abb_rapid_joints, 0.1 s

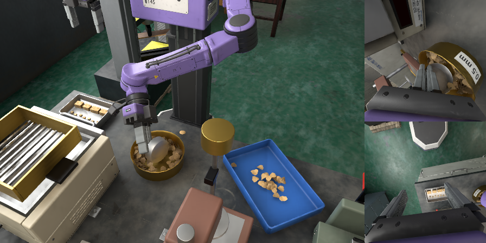R joints 140 39 59 111 97 99 -151, 429 -133 246, 0 0 -100, 0 100 0, 94. L joints 83 29 80 81 0 98 -56, 690 218 65, 67 48 -57, -72 23 -66, 6. Torso joints 740. Camera 1101 538 668, -64 -32 -70, -42 91 -3
T_ROB_R: MoveAbsJ [140.5,38.6,59.0,110.9,96.6,98.6,-151.3], vmax, fine, tool0;
T_ROB_R: g_MoveTo 94.0;
T_ROB_L: MoveAbsJ [83.1,28.8,79.6,81.4,-0.4,98.0,-55.5], vmax, fine, tool0;
T_ROB_L: g_MoveTo 6.2;
Set_torso [740.1];

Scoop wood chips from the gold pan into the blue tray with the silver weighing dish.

T_ROB_R: MoveAbsJ [140.6,38.5,59.1,110.7,96.7,98.9,-151.4], vmax, fine, tool0;
T_ROB_L: MoveAbsJ [79.6,34.6,81.1,91.0,-11.8,93.8,-39.6], vmax, fine, tool0;
T_ROB_L: g_MoveTo 4.1;
Set_torso [738.4];
